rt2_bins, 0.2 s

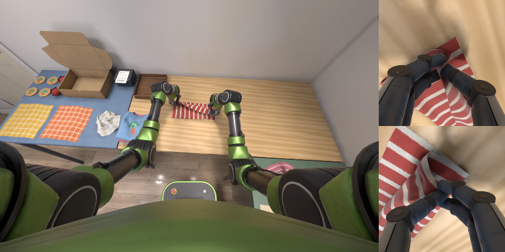R 590 -147 48, -1 7 -100, -81 -58 -4, 0, tips 0 -1 142, 12 3 146, -12 -1 144. L 675 89 37, 7 -7 -100, 76 -64 10, 0, tips 0 2 145, 12 -3 146, -12 -3 147. Base. Head 0 63. Camera 97 0 829, 45 0 -89, 0 -100 0

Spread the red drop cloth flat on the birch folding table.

0 132 126 123 128 128 128 255 128 128 128 128 128 128 128 128 128 130 129 125 128 128 128 255 128 128 128 128 128 128 128 128 128 128 128 128 128 128
